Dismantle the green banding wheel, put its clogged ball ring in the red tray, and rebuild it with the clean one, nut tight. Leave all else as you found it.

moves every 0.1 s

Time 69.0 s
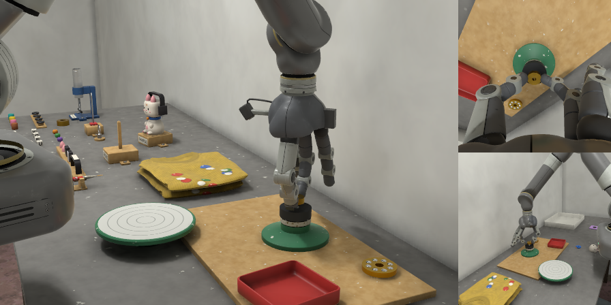C516 R528588492501600501544499590024t500474676i530607671m500521678r470599675e474450444

R500500500500447501500
R500499500500446500500e511505483
R499499500500447500500
R499500500500447500500
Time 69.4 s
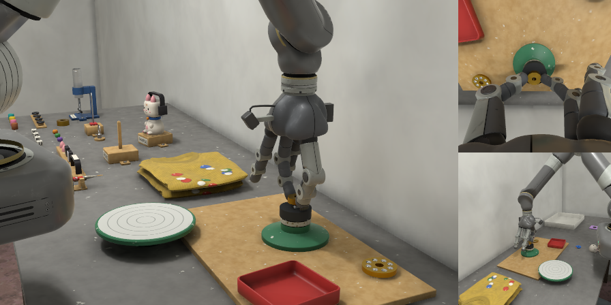C516 R528588492500600501454499589024t500474676i530607671m500521678r470599675e479453437

R499500500500447500500
R499500500500447500500
R500500500500447500500
R500500499500448500500
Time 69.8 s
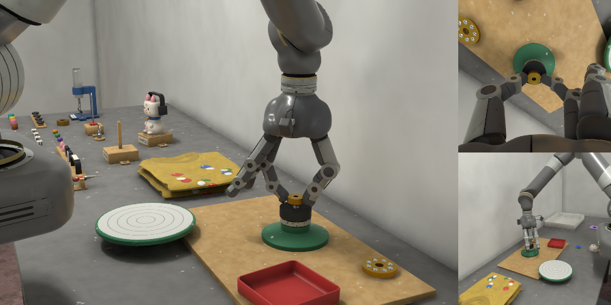C516 R527588492499600500404499527024t500474676i530607671m500521678r470599675e482455432

R500500499500449500500e511510483
R499500499500449500500e519520470
R500500500500456500500e522526465
R500499500500475500500
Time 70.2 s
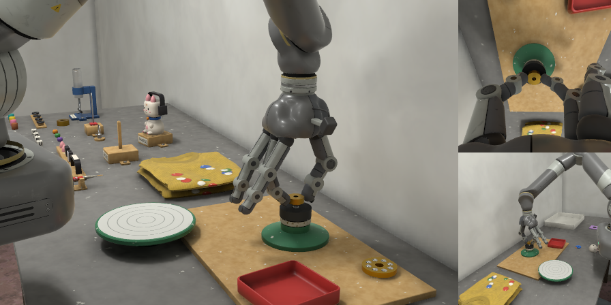C516 R528588492499600500409499459024t500474676i530607671m500521678r470599675e490463420

hold
hold
hold
hold
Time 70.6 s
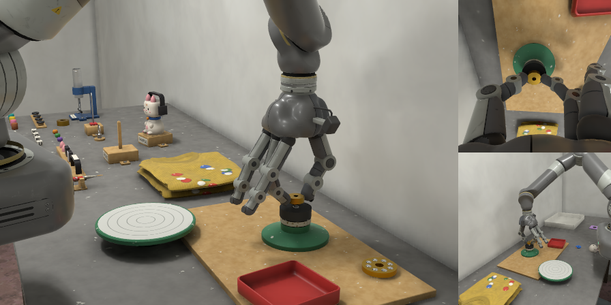C516 R527588492500600500410499457024t500474676i530607671m500521678r470598675e490464419

R500498500
R500495500
R500494500
R500495500
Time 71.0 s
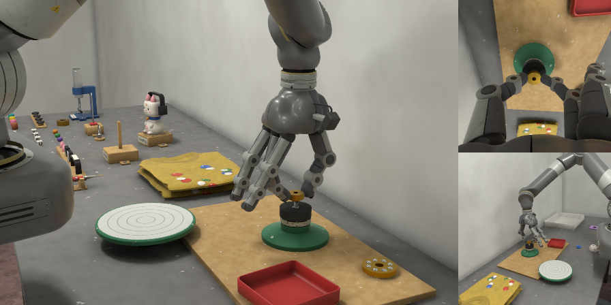C516 R527586492500600500410500457024t500474676i530607671m500521678r470598675e490463419

hold
hold
R500498500
R500496501500501500500e501501497
